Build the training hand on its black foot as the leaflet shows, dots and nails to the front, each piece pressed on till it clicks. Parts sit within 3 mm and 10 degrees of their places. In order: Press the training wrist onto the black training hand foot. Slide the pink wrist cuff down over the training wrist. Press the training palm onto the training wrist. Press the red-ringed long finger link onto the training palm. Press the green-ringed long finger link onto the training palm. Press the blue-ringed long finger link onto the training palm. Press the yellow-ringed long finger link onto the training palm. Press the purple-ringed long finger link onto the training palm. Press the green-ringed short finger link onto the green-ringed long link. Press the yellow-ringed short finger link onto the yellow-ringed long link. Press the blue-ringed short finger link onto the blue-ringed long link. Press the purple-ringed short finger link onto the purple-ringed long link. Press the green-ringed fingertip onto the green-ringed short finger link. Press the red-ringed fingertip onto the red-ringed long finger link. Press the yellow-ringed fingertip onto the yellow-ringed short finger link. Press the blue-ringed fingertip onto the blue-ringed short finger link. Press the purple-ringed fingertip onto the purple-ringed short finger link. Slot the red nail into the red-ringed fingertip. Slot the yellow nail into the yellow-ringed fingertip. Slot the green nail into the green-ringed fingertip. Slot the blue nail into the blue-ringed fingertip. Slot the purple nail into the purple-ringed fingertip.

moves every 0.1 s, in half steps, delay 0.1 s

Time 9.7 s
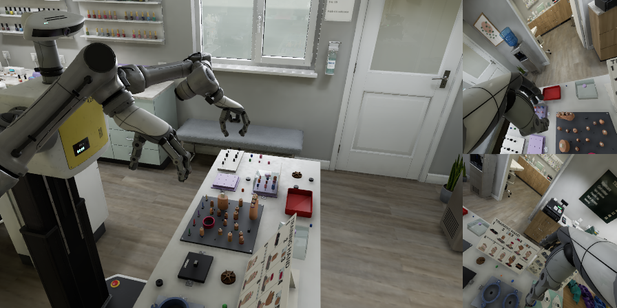C529 R460592400500600500597500476104t509490633i525612635m507613635r489613631e391579342 L501634522500600499406500466047t514479634i525416636m506417635r489456571e464589602

L484610531502464499500e504542493
L484610531501464502500i500499500e504550491
L482610532500464500500e504542491
L480612534500464500500e502546491
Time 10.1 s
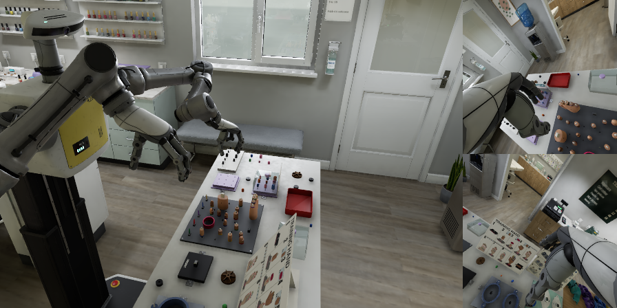C529 R460592401500600500597500476104t509490633i525612635m507613635r489613631e391578342 L498654527500600500416500445050t513482634i525416635m506416635r489456572e464595602

L482608534500464500500e498556492
L482610534500464500500e495568489
L484608533500464500500e491572490
L482610534500464500500e489572489
